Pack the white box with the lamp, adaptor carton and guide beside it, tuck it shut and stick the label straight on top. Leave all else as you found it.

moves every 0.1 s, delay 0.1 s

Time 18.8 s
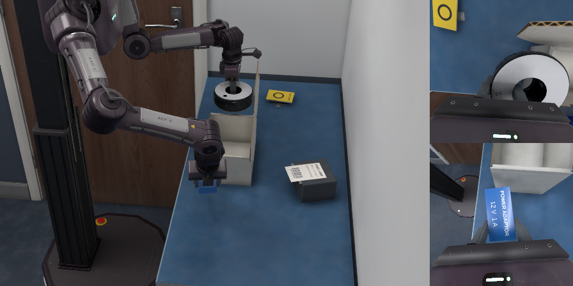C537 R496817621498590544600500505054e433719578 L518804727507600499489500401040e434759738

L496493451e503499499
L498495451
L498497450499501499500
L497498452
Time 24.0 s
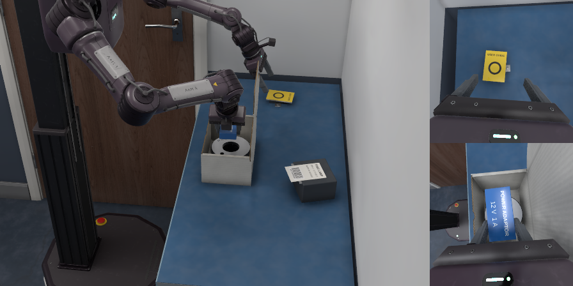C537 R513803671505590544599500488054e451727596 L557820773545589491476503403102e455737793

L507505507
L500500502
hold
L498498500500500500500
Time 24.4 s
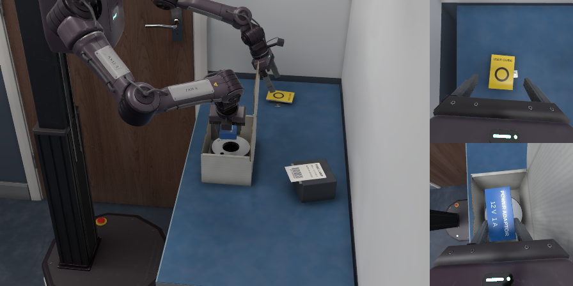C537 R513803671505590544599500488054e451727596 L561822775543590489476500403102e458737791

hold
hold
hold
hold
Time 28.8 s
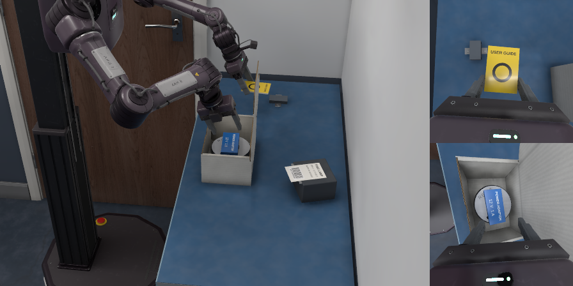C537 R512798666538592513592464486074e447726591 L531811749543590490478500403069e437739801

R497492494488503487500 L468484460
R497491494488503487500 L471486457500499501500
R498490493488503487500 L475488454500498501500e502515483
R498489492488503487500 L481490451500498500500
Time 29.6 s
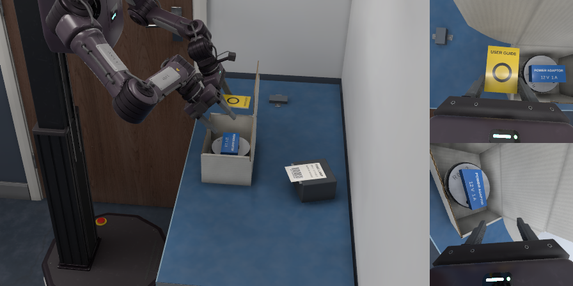C537 R511786658572568483568427497066e452716589 L513802708543590493484500401069e439751783

R499480474511494500492e492436468 L490497447499498499500
R500484478514493505492e474454468 L489499448499498499500
R500489485515493507492e467473472 L489500451
R500490488515493507495e466481477 L491499460500499500500
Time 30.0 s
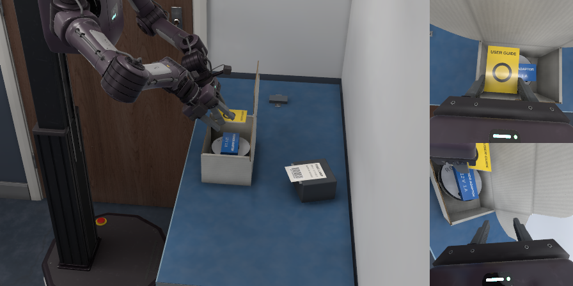C537 R511779648569572503572431490050e443695575 L509802685544590494487500401069e448753769

R500491489515493508500 L493499472
R501491490515493508500 L496499486
R502491490514493509500
R502490490513493510500 L499500502
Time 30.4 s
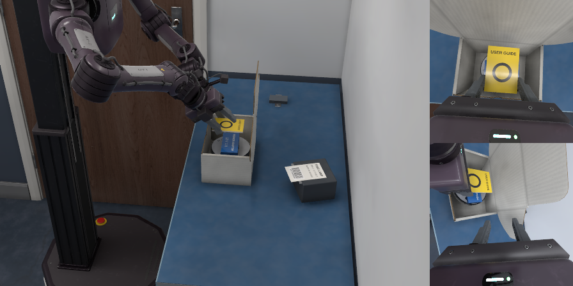C537 R512776643559576527581443484048e430690568 L507802677544590495487500401069e451753763

R503491489512493511500
R505491488511494512500
R507491487509495514500
R510492488504496516500
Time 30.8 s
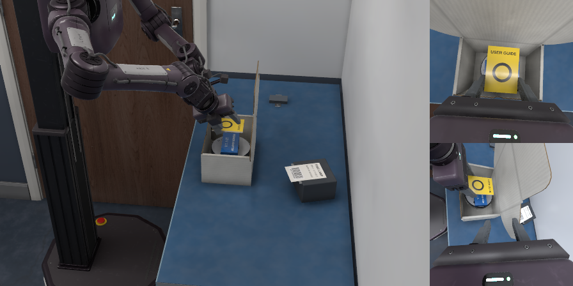C537 R514772637541580544591462483048e428687568 L507802677544590495487500401069e451753763

R513494490499497517500
R514497495493498515500e540488517
R514499498489500513500e543485523
R513501498486501511500
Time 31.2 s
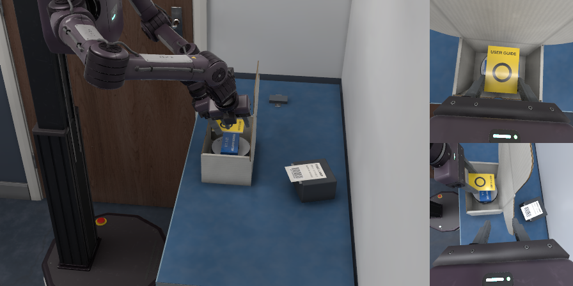C537 R521771633520590538598483488048e443682574 L508802677544590495487500401069e451753763

R512501498485501510500
R512501498484501510500
R512500498485501509500
R510501499488501508500
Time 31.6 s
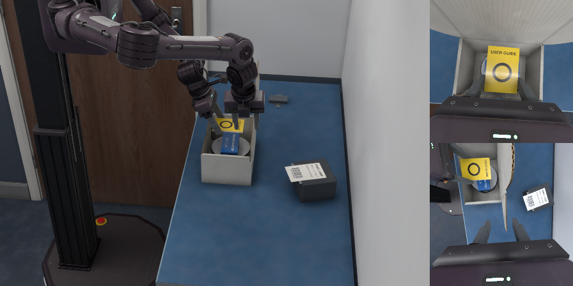C537 R527771632506598517599496489048e460678588 L507802677544590495487500401069e451753763

R506500500491501506500
R502499501
R499498501498500500500
hold
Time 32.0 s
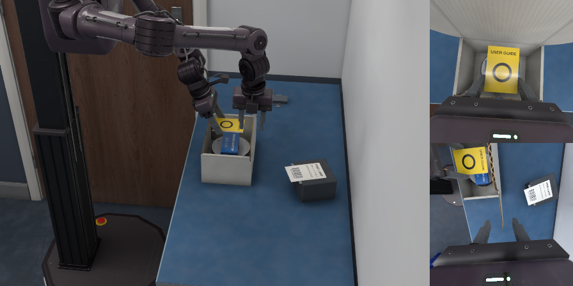C537 R529772632501600509599500488048e465676595 L507802677544590494487500401069e451753763

R499499500
hold
hold
hold
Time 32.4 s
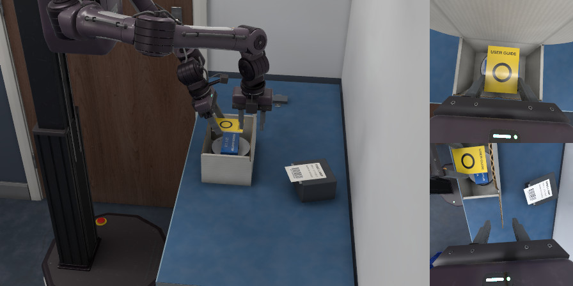C537 R529772631501600508599500488048e465676595 L507802677544590495487500401069e451753763

R498499502
R498499503 L500500502
hold
hold
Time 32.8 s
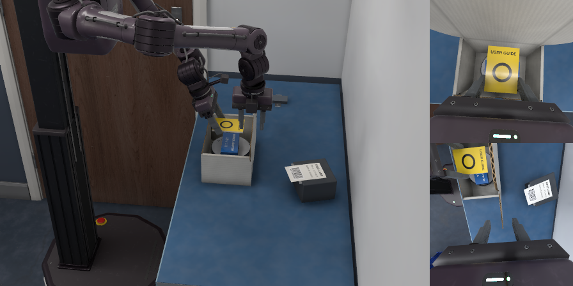C537 R529772632501600508599500488048e465677595 L508802677544590494487500401069e451753763

L501509502
L503520502
L505529501
L505532501
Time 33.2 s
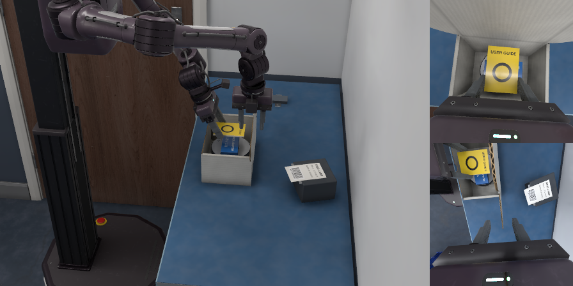C537 R529772632501600508599500488048e465677595 L509811677544590495488500401069e454751764

L503525501
L500515501499500500520
L498509501
L498509501
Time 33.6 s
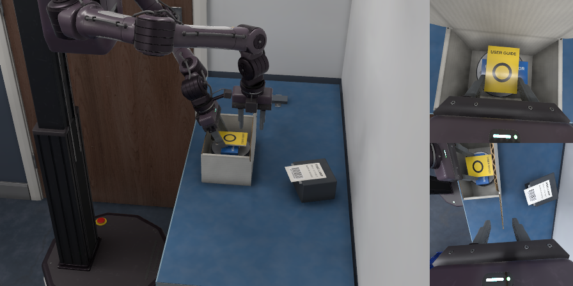C537 R528771632501600508599500488048e465676595 L510816677545589495488500401069e456750763

hold
hold
hold
L499508505
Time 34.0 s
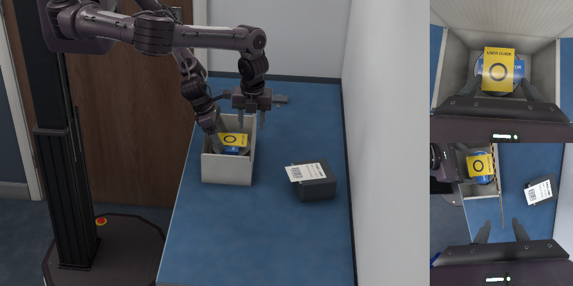C537 R529772632501600509599500488048e465677595 L510816676545589495487501401088e457750762

L498498506
L497485507499500501500
L497467506499503497500
L496458507501506493500
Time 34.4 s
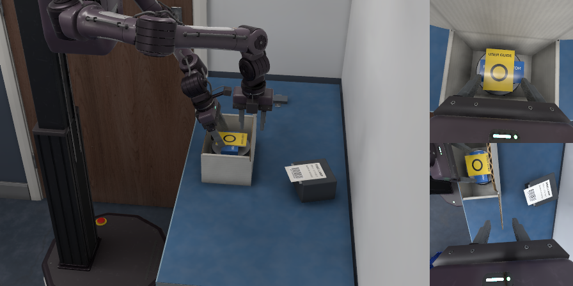C537 R529772632501600508599500488048e465677595 L510809678545589494486501401089e455751766

L498464509502509490500
L501474511503512489500e524478525
L503482512503512488500e531469526
L503485512502512487500
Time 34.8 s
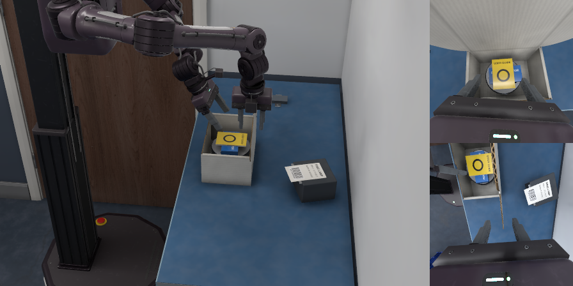C537 R529771632501600508599500488048e465677595 L510797683558581489471508405089e464741776

L503486513502513488500
L502485514503514489500
L502484514503514490500
L503484515503515492492
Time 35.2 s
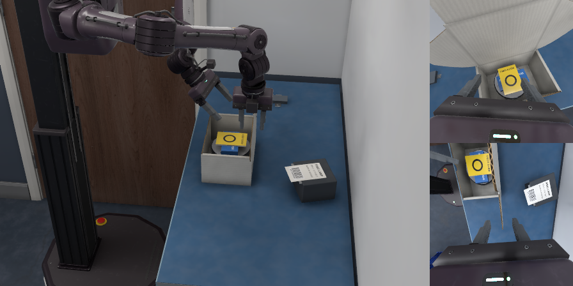C537 R529772632501600508599500488048e465677595 L512790688568570478454518413089e476721785

L504484516504516494500e507463520
L505483517504517497500e499467524
L506483517505517500500e491474527
R499499501 L507483518505517503500e486478525
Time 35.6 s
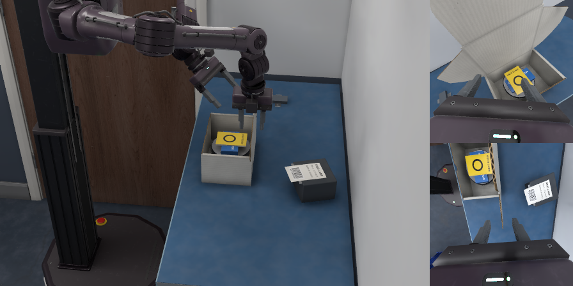C537 R529772632501600508599500488048e465677595 L515782696563569464432526432081e476706795

L507484517505516506492
L508485517506515508500
L509486516507514509492
L510487516507513510500
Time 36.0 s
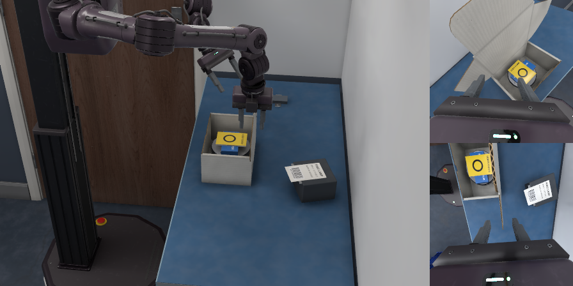C537 R529772632501600508599500488048e465677595 L518776703548578459417523449065e472696803

L510489515508513510492
L511490514508514509500
L512492512509514508491
L513493511510513508500
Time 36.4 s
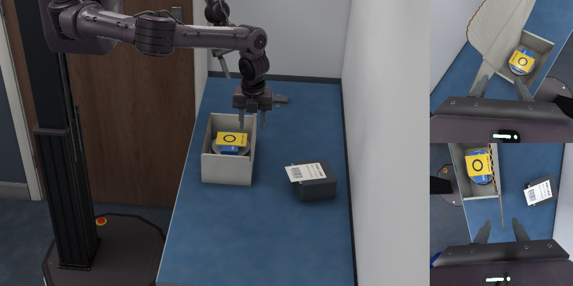C537 R529772632501600508599500488048e465677595 L524772709528588461406516470048e474690802

L514495509510513507500
L515498509511512506500
L516500508512512506500e522486467
Re502499503 L517501507512512506500
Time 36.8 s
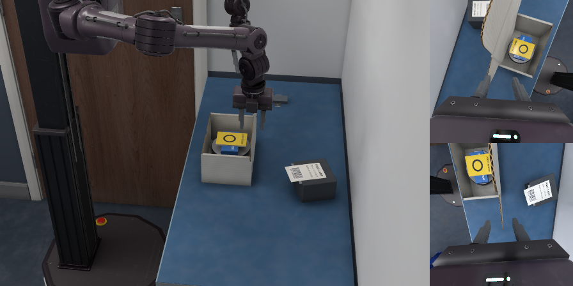C537 R529772632501600508599500488048e465677595 L531772713511595472401509491048e482685792

L518500507512512505500
L517501507512512505500
L513501506510510504500
L509499504507507502500
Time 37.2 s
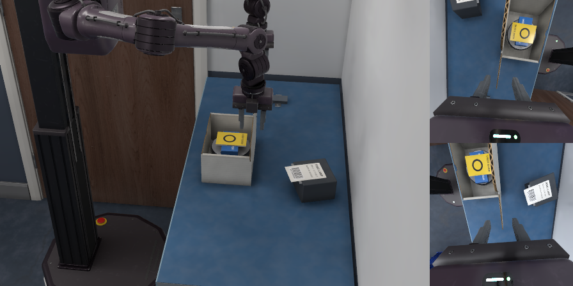C537 R529772632501600508599500488048e465676595 L539772716500599488400501509048e490680776

L504499503504503501500
hold
hold
hold
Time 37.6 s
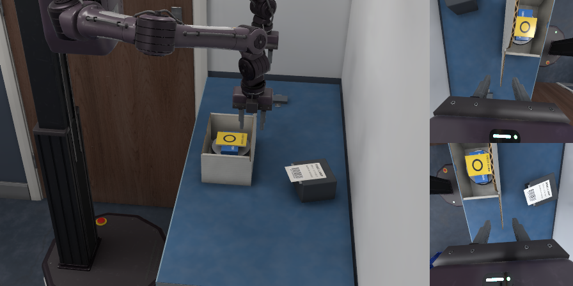C537 R529772632501600508599500488048e465676595 L540772717499600491401500512048e491679773

hold
hold
R498500499
L498500500
hold
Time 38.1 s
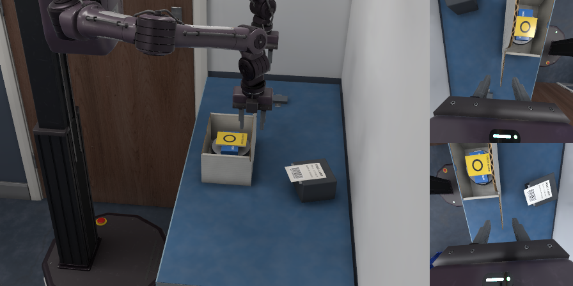C537 R529772632501600508599500488048e465676595 L540772717499600491401500512048e491679773

L498499500
hold
hold
R499506501 L498506499
R499514501 L497514498
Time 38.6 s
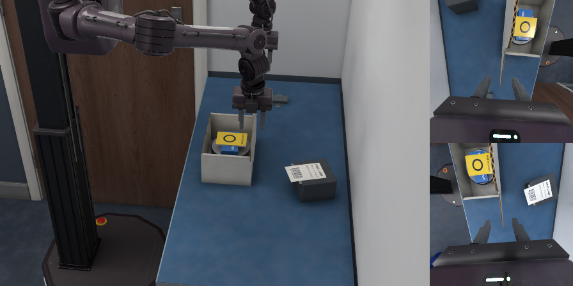C537 R529772632501600508599500488048e465677595 L540772716499600491401500512048e491680773

R499522502 L497522498
R499526502 L497525498
R499523502 L498522498
R498515501 L498515499
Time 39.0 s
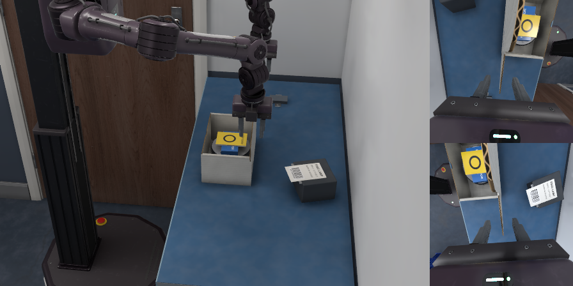C537 R529782633501600508599500488048e467682597 L539782715498600491401499512048e492685771

R498506501 L498507500
hold
hold
R499499501500500500495 L498499500500500500495
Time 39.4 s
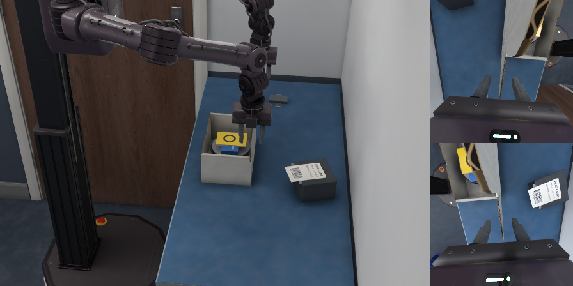C537 R529785633501600508599500488048e467683597 L539785715499600491401500512048e492687770

hold
L499499500
hold
R498499500500500500495
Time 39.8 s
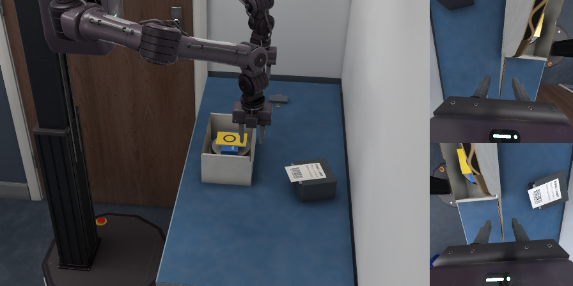C537 R529785633501600508599500488043e467683597 L539785715498600491401499512045e492687770

L498499501500500499495
R498499500500500500495
L499499500500500500495
R499499500500500500495 L499499500
